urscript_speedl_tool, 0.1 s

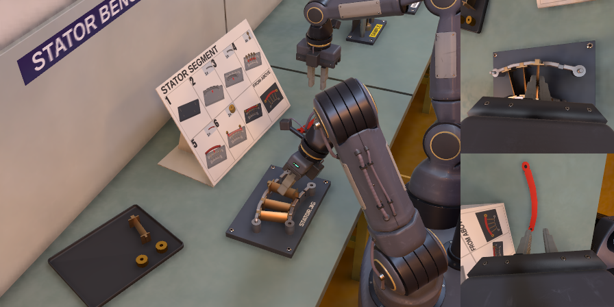R 188 888 1366, 0 100 0, 85 0 -52, 24. L 73 980 1043, -50 87 -3, 50 32 80, 5. Base. Camera 1039, -4 64 77, 100 6 0

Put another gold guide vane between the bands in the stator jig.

speedl(in_tool([0.000, 0.000, 0.000, 0.00, 0.00, 0.00]), a=5) # right
rq_move(200) # right
speedl(in_tool([-0.008, 0.010, 0.023, 0.00, 0.00, 0.00]), a=5) # left
rq_move(255) # left
set_base([0.000, 0.000, 0.00])
